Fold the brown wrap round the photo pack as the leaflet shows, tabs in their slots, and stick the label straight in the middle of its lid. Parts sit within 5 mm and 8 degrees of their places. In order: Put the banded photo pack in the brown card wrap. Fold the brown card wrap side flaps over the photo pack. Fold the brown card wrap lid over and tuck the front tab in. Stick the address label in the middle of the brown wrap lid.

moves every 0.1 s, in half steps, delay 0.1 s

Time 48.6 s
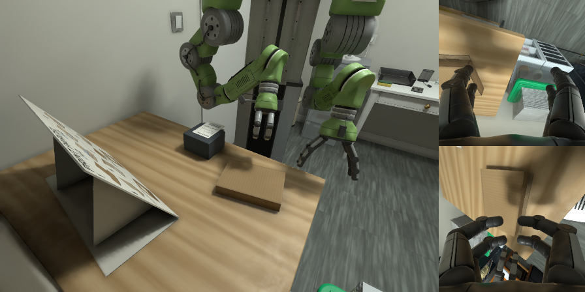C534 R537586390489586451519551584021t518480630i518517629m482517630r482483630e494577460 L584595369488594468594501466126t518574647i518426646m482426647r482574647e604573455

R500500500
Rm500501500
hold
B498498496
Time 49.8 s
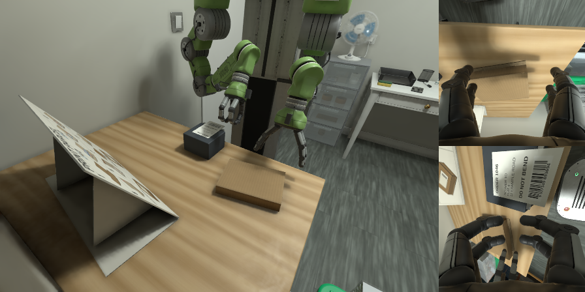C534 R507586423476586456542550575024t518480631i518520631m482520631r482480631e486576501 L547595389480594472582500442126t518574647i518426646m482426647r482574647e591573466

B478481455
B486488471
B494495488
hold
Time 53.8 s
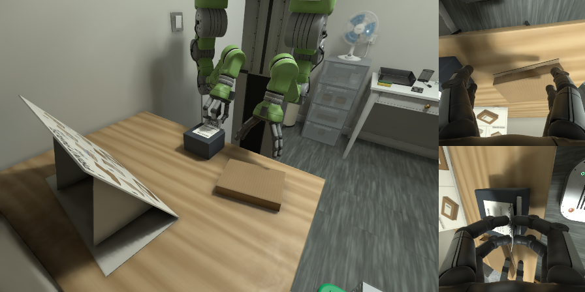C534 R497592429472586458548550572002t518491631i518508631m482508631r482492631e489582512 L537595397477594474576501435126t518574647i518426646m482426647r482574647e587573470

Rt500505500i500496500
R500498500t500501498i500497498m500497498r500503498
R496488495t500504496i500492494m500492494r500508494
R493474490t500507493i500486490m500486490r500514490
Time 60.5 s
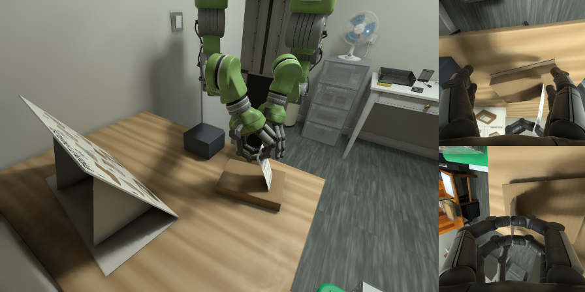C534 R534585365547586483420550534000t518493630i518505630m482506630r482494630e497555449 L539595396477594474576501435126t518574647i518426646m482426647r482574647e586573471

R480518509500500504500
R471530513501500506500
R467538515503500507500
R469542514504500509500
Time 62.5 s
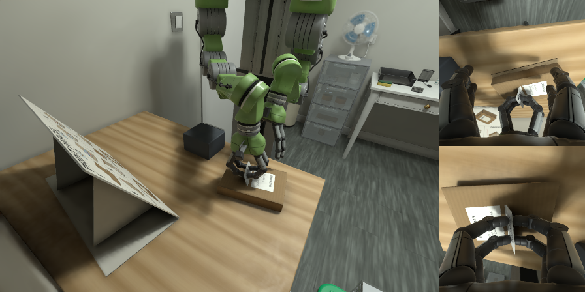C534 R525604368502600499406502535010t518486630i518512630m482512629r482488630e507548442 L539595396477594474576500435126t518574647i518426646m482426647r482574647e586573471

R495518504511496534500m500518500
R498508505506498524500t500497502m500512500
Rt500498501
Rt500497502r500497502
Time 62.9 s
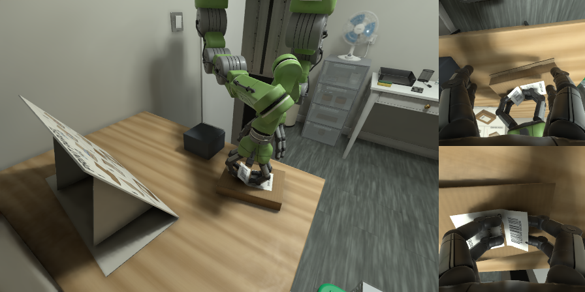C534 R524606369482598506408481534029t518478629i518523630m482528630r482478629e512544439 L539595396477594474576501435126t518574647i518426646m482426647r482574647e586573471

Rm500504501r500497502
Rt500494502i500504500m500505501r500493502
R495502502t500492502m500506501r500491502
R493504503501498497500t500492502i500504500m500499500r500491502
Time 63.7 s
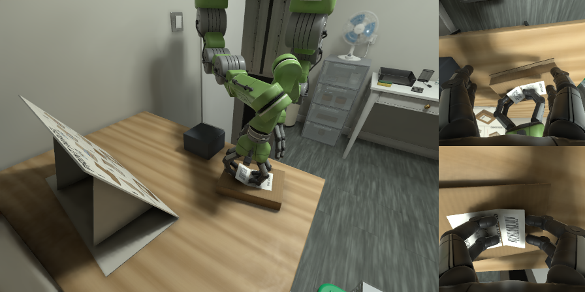C534 R522606369484599505407483533042t518470631i518528630m482529631r482470630e511545440 L539595396477594474576501435126t518574647i518426646m482426647r482574647e586573471

Rt500499501r500497502
Rt500503500i500497499m500497499r500502500
Rt500504499i500495498m500495498r500504499
R497506503500500496500t500503499i500498499m500498499r500502499
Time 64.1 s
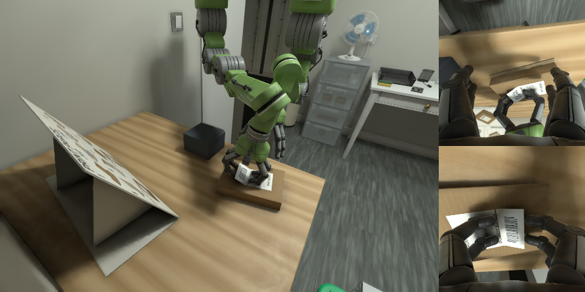C534 R522606369484599505407483533041t518470631i518527630m482527630r482470630e511545440 L539595396477594474576501435126t518574647i518426646m482426647r482574647e586573471

R495506504497500488500t500499500i500503500m500503500r500499500
R494508505495500485500t500496501i500507501m500506501r500496501
R492508506493500484500t500495501m500506501
R494510505493502485500i500504501m500504501r500496501
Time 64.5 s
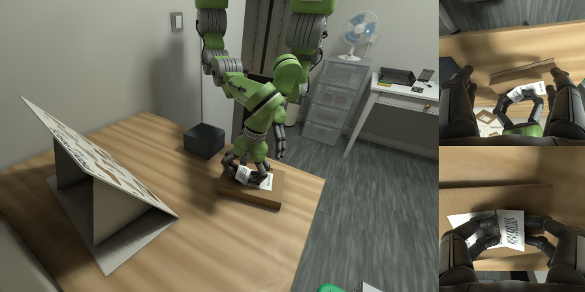C534 R522607369492600503406491533042t518471630i518529630m482529630r482470629e507549443 L539595396477594474576501435126t518574647i518426646m482426647r482574647e586573471

R497512503496502486500t500496502i500502501r500497502
R499512503t500497501r500497502
Rt500497502r500497503
hold
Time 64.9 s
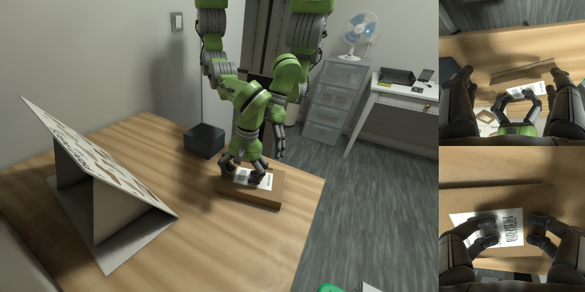C534 R521607369499600500406500534048t518468630i518531630m482532630r482469629e505551444 L539595396477594474576501435126t518574647i518426646m482426647r482574647e586573471

Rr500496503
Rt500501501i500498501m500498501r500500502
R497510503t500503500i500495499m500495499r500504500
R494512505t500510498i500484495m500484495r500515496
Rt500516494i500476489m500476489r500524490
Rt500514496i500482492m500481492r500520493
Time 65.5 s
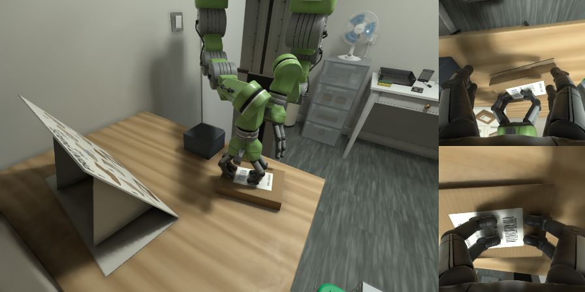C534 R521608369499600500406499534026t518477627i518518626m482518626r482481626e505551444 L539595396477594474576501435126t518574647i518426646m482426647r482574647e586573471

Rt500494504i500511505m500511505r500490505
Rt500487506r500482508
Rt500484507i500517507
Rt500487505i500509502m500510503r500489503
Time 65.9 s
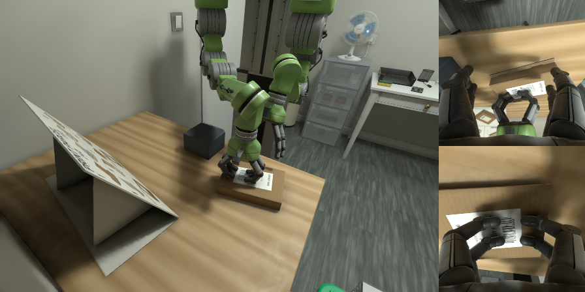C534 R520607369499600500406500534036t518473629i518525630m482525629r482476629e505551445 L538595396477594474576500435126t518574647i518426646m482426647r482574647e586573471

Rt500490505i500505501r500492502
R500500500500500500500i500504501m500505501r500493502
Rm500504501r500494502
Ri500500501m500501500r500497501
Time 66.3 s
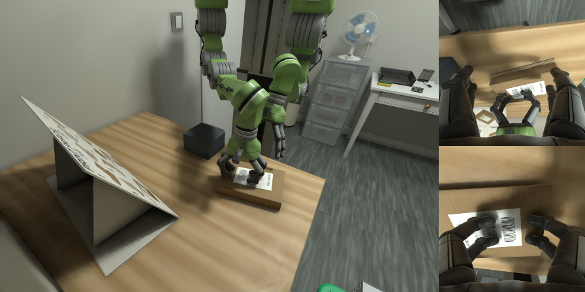C534 R520607369499600499406500534047t518467632i518530631m482531631r482468631e505551445 L539595396477594474576501435126t518574647i518426646m482426647r482574647e586573471

Rt500497502i500499500m500499500r500502500
Rt500498501m500498500r500503500
R500508504t500499501
R498516505503500501500t500500501r500503500
R499520507t500501501
R497520508
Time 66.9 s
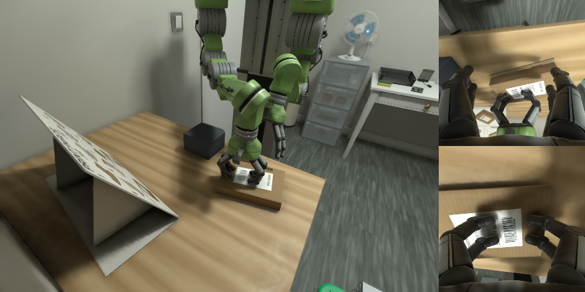C534 R521607369499600499406500534046t518468631i518530631m482530631r482470630e505551444 L539595396477594474576501435126t518574647i518426646m482426647r482574647e586573471

Rt500501501r500502501
Rt500502501m500499500
Ri500499500
R499514507504498500500t500503501
R506502508
R515494509502498499500
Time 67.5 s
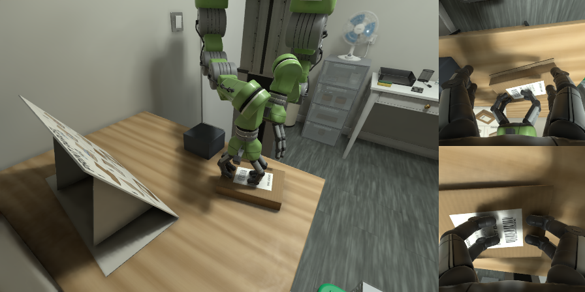C534 R521607369500600500406500533043t518470631i518529631m482529630r482472630e505551444 L539595396477594474576501435126t518574647i518426646m482426647r482574647e586573471

R525494502
R527498497t500500501r500499500
R518508496t500500499
R506512499r500499500
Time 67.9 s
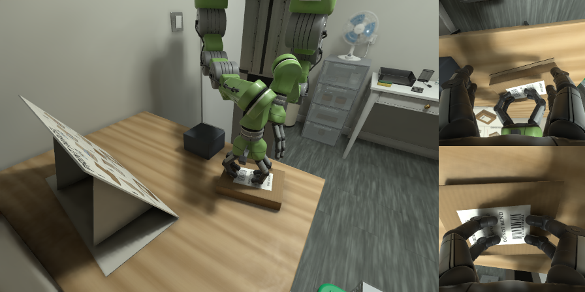C534 R526607369500600501406500533041t518472631i518529631m482529630r482472631e507550443 L539595396477594474576501435126t518574647i518426646m482426647r482574647e586573471

R501502502t500498500
R513494499r500498501
R543492487i500501501r500498501
R558498482
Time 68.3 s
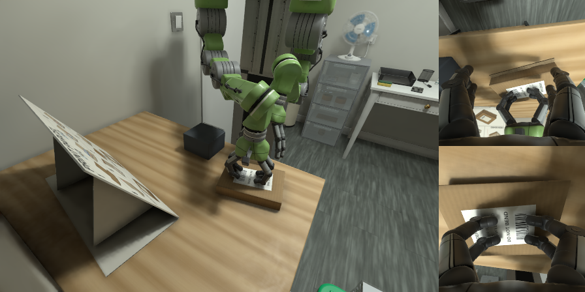C534 R528607368500600501406500533042t518471631i518529631m482529630r482472631e509548441 L538595396477594474576501435126t518574647i518426646m482426647r482574647e586573471

R541508488
R514512498
R499500503r500499500
R492484506i500499500
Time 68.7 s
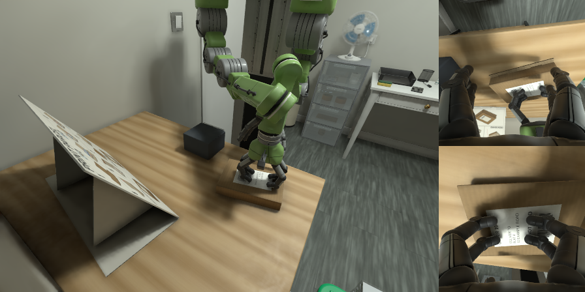C534 R535607365500600500406499533043t518471631i518530630m482529630r482472630e512546439 L539595396477594474576501435126t518574647i518426646m482426647r482574647e586573471

R482466508
R478462510
R486478508
hold
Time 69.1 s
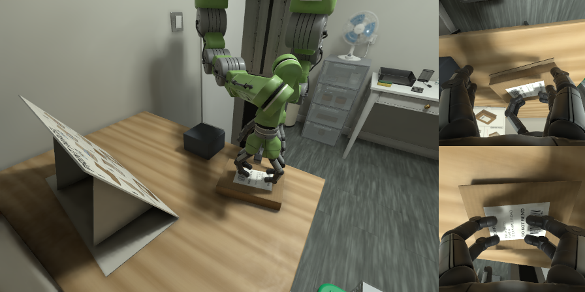C534 R532601366500600500406500533043t518471631i518529630m482529630r482471630e510545441 L539595396477594475576501435126t518574647i518426646m482426647r482574647e586573471

R499498503
hold
R494486505t500496501i500504502m500505502r500496502
R481458515t500493506i500510509m500510509r500490509
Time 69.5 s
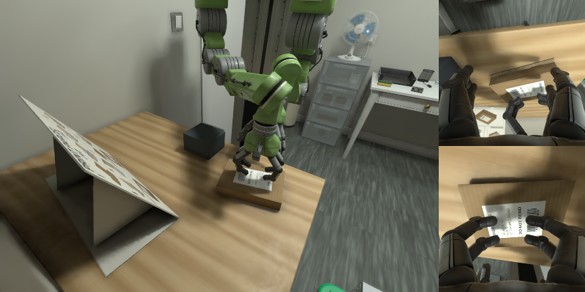C534 R532601367500600501406500533043t518471631i518529630m482529630r482471630e510545441 L539595396477594475576501435126t518574647i518426646m482426647r482574647e586573471

R464438527t500488514i500511515m500512515r500489515
R449440538t500486513i500517513m500517513r500483513
R438454543t500484509i500518508m500518508r500482508
R432464548t500483503i500519503m500519503r500481503
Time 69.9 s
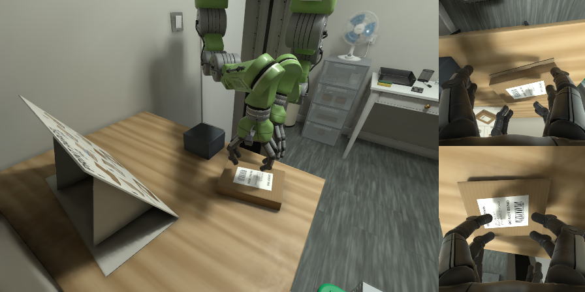C534 R524590372500600499406500533073t518456645i518545645m482546645r482454645e505543447 L539595396477594475576501435126t518574647i518426646m482426647r482574647e586573471

R430468549t500481501i500519501m500518501r500482501
R430468549t500482501i500518500m500518500r500482500
R440472543t500486500i500514499m500514499r500486499
R468486526t500492500
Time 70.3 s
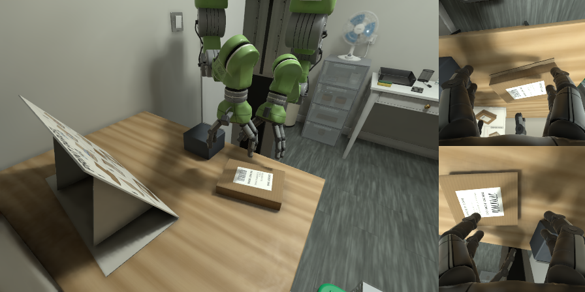C534 R508583382500600499406501533124t518431647i518571647m482571647r482429647e498541456 L539595396477594475576501435126t518574647i518426646m482426647r482574647e586573471

R489496509t500495499m500503500
hold
hold
hold
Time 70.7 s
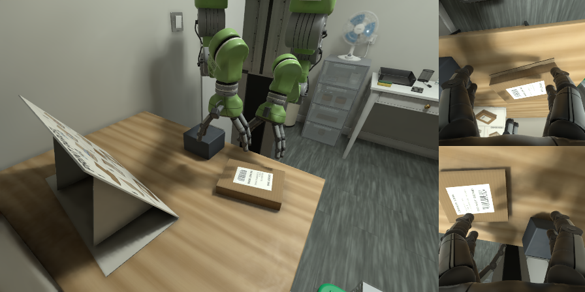C534 R507582383500600500406500533126t518426646i518574646m482575647r482426646e498540457 L539595396477594475576501435126t518574647i518426646m482426647r482574647e586573471

hold
hold
hold
hold
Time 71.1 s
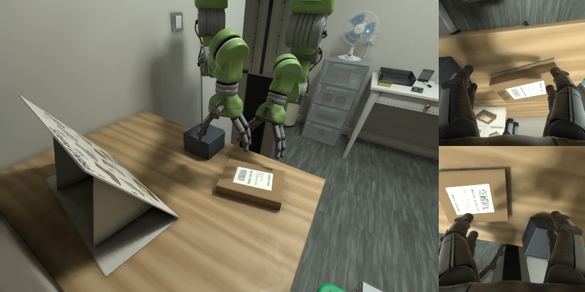C534 R507582383500600501406500533126t518426646i518574646m482574647r482426646e498540457 L539595396477594474576501435126t518574647i518426646m482426647r482574647e586573471

hold
hold
hold
hold
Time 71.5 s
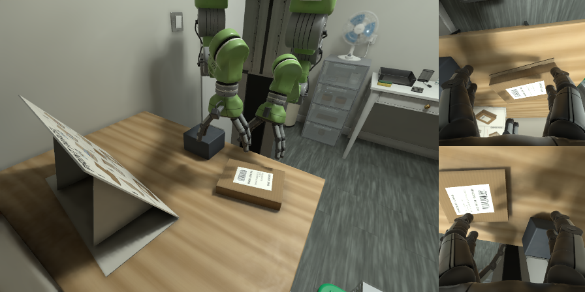C534 R507582383500600501406500533126t518426646i518574646m482574647r482426646e498540457 L539595396477594474576501435126t518574647i518426646m482426647r482574647e586573471

hold
